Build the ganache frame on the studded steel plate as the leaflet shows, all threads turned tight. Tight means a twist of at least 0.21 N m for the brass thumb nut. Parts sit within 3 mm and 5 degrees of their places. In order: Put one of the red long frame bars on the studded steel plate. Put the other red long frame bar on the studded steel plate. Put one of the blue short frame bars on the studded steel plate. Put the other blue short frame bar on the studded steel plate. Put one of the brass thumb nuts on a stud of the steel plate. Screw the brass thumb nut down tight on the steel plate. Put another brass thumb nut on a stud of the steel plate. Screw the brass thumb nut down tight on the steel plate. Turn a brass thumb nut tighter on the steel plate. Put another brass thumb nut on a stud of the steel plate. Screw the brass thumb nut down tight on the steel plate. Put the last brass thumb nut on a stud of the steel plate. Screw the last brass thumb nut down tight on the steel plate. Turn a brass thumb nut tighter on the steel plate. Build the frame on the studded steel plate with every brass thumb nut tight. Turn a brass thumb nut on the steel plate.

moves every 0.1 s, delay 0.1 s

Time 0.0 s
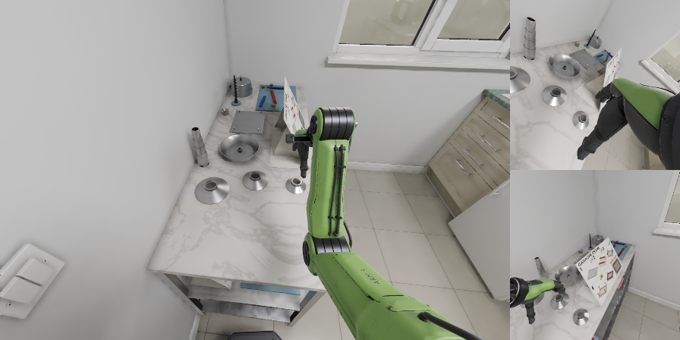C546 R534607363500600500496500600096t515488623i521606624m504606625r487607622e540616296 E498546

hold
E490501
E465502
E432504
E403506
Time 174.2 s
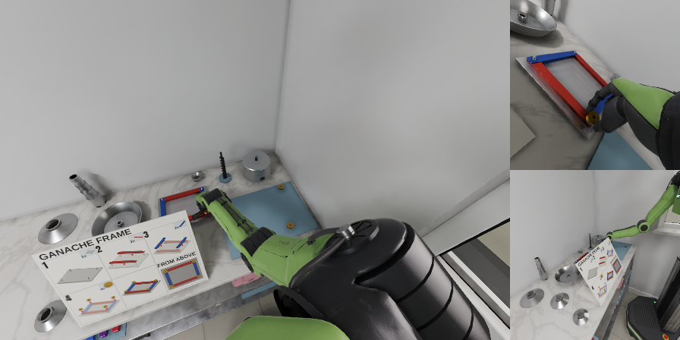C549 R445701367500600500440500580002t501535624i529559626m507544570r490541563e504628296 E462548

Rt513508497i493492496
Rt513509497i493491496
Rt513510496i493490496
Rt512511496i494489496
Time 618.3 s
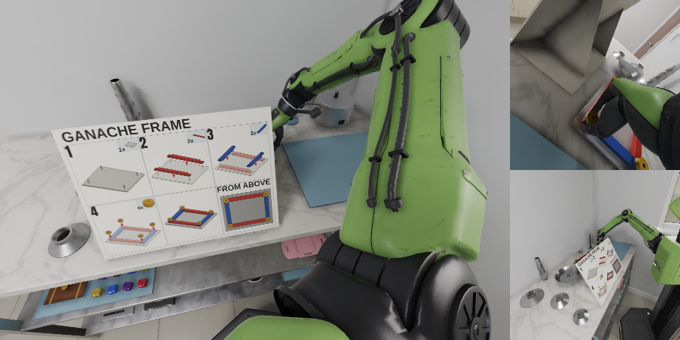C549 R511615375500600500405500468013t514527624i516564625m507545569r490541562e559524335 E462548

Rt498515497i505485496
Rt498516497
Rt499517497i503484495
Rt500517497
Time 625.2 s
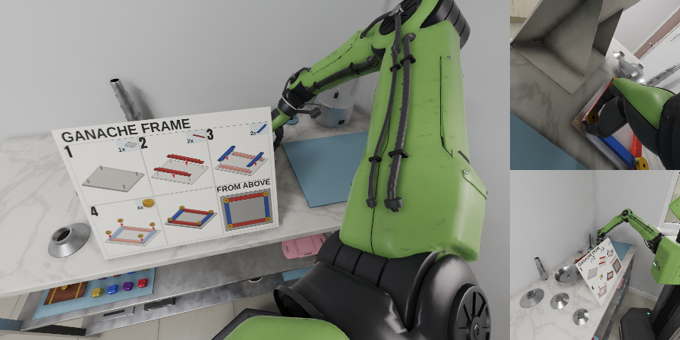C549 R511615375500600500405500468012t515527624i515565626m507544570r490540562e559524335 E462548

hold
Rm500500497r500501497
hold
Rm500500497r500501498
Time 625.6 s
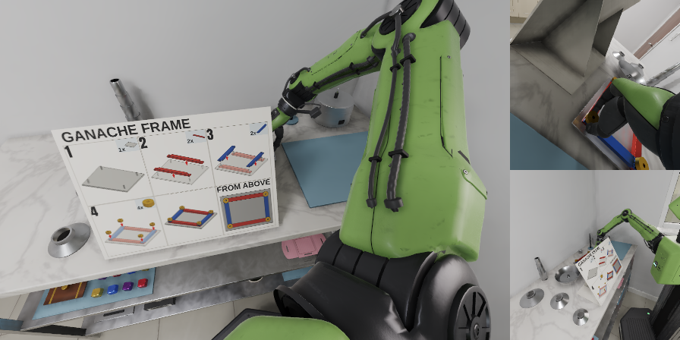C549 R511615375500600500405500468012t515527624i516565626m507544566r490541558e559524335 E462548

hold
Rt500513497m500501498r500501498
hold
hold
hold
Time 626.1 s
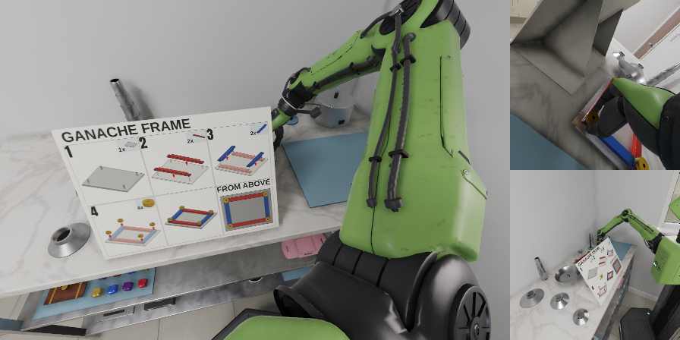C549 R511615375500600500405500468013t515527625i516564626m507545563r490542556e559524335 E462548

hold
Rt501508498i501492498m500500501r500500501
Rt500497500i500503500m500500502r500499502
Rt500495500i500505500m500500503
Rm500500503r500499502
Rt501498500i499503500r500500502
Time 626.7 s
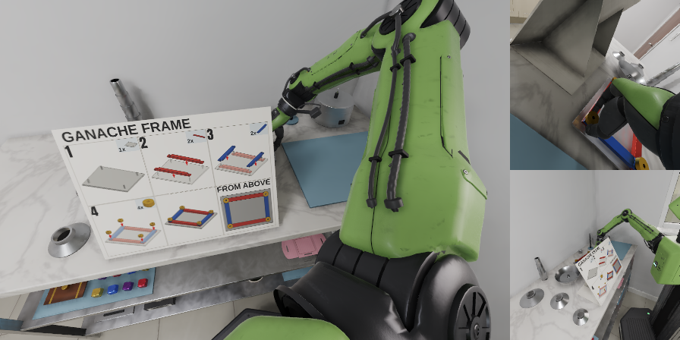C549 R511615375500600500405500468018t515524625i516568626m507545566r490541557e559524335 E462548

Rt502499500m500500502r500500502
Rt502501500i499499500r500500502
Rt501505500i500495500m500500502
Rt500511498i501488498r500500501
Rt500516497i502484497r500500501
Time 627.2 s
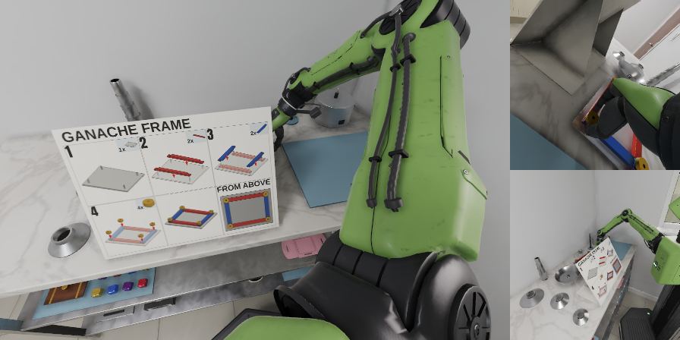C549 R511615375500600500405500468016t516525625i515567626m507545568r490541560e559524335 E462548

Rt497514497i502486497
Rm500500501
Rt496514497i503486496
Rt496515497i505486496r500500501
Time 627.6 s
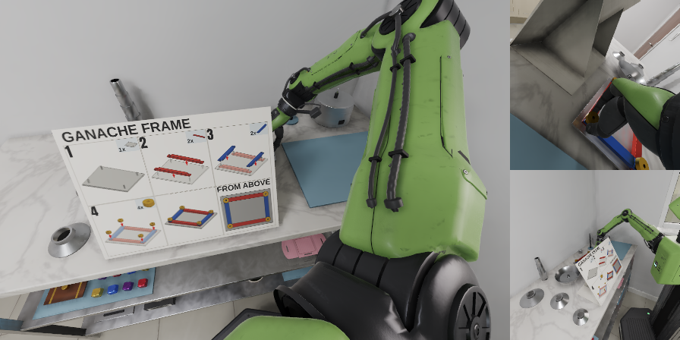C549 R511615375500600500405500468012t515527625i515564626m507545569r490541561e559524335 E462548

Rt496516497i506485496
Rt496517497
Rt498518497i503484495
Rt500518497i501484495
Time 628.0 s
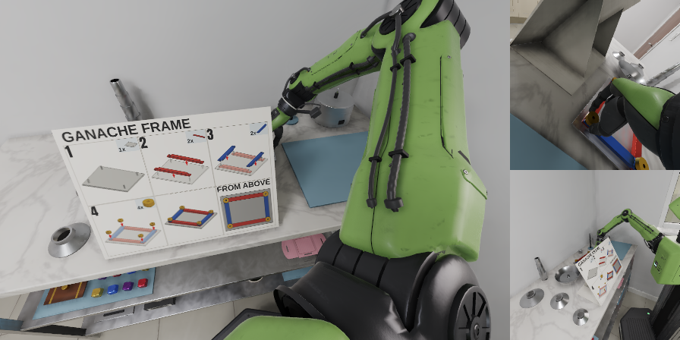C549 R511615375500600500405500468009t507529625i523562626m507545570r490541562e559524335 E462548

Rt502518498
Rt496503500i503497500
Rt495500500i504500500
Rt495498500i504502500
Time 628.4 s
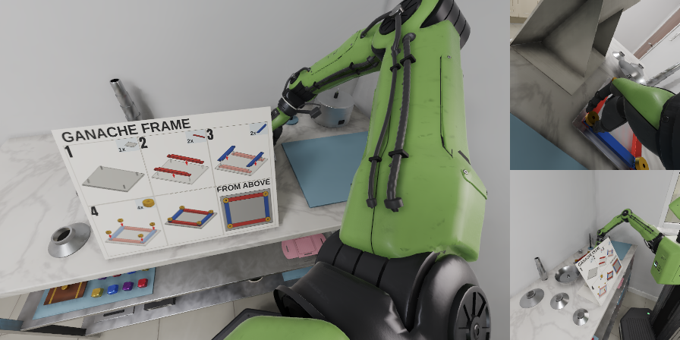C549 R511615375500600500405500468004t501533625i530559626m507545570r490541562e559524335 E462548

Rt499496500i500504500
Rt507492500i493508500
Rt514491500i486508500
Rt517493500i485506500
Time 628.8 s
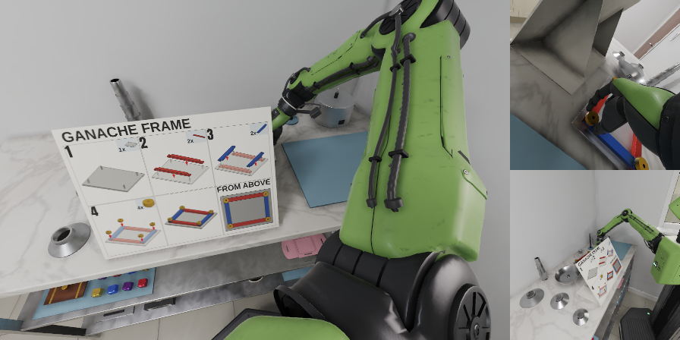C549 R511615375500600500405500468012t502528625i528564626m507545570r490541562e559524335 E462548

Rt512499499i490500499
Rt506507498i496493498
Rt502514497i500486497
Rt501515497i502485497
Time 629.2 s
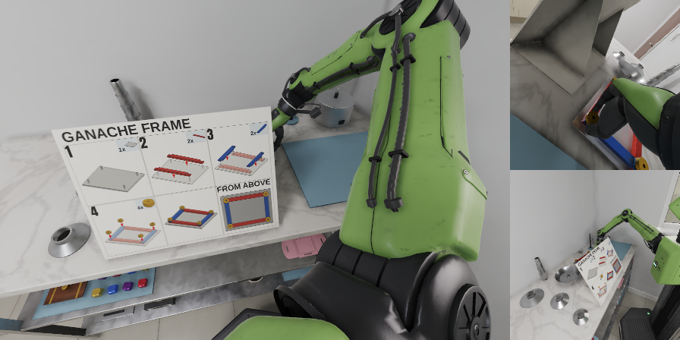C549 R511615375500600500405500468014t516526624i515565625m507545570r490541562e559524335 E462548

Rt497514497
Ri503486497
Rt496515497i504486496
Rt497516497i505486496
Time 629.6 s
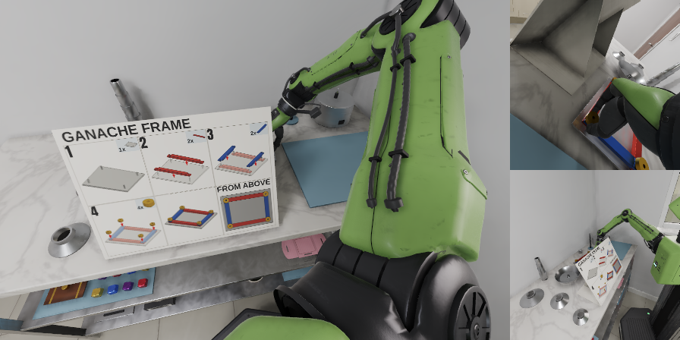C549 R511615375500600500405500468013t513527624i516564626m507545570r490541562e559524335 E462548

Rt497517497i505485496
Rt498518497i503485496
Rt499518498i501484496
Rt501517498i499484496
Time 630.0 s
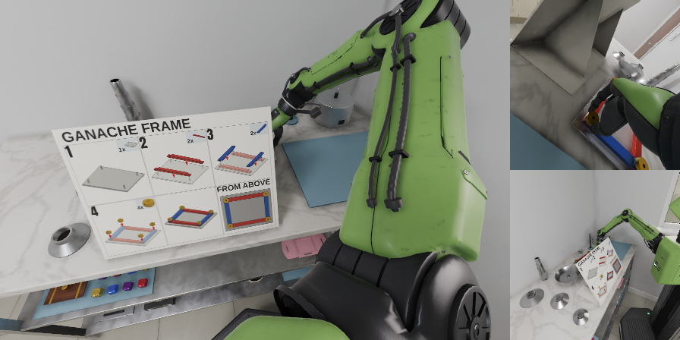C549 R511615375500600500405500468008t505530625i525561626m507545570r490541562e559524335 E462548

Rt503517498
Rt496501500i504499500
Rt495499499i505502499
Rt497497499i503504499
